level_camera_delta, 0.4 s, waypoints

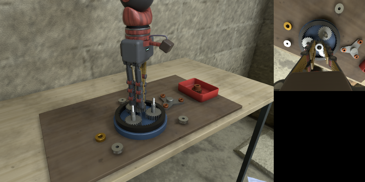R -1 266 464, 0 100 0, 48 0 88, 24. Base. Camera 367, -2 46 89, 100 3 0

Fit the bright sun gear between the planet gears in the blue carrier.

R499510500500501500494 B501500500
